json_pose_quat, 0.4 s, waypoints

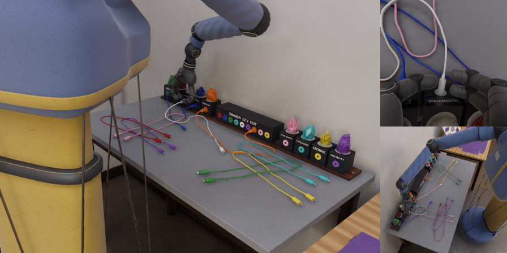R 861 -14 53, 3 22 -98, 40 89 21, 20, tips 0 -21 158, 15 20 160, -15 23 160. Base. Camera -837 -649 723, 86 30 -41, 34 -94 2
{"arm": {"position": [0.861, -0.014, 0.053], "rotation": [0.009, -0.204, -0.973, -0.109], "gripper": 0.020, "thumb": [0.000, -0.021, 0.158], "index": [0.015, 0.020, 0.160], "middle": [-0.015, 0.023, 0.160]}, "base": [0.000, 0.000, 0.000]}

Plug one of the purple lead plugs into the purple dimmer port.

{"arm": {"position": [0.807, -0.012, 0.083], "rotation": [0.027, -0.012, -0.995, -0.098], "gripper": 0.018, "thumb": [0.000, -0.021, 0.159], "index": [0.015, 0.021, 0.160], "middle": [-0.015, 0.020, 0.160]}, "base": [0.000, 0.001, 0.000]}
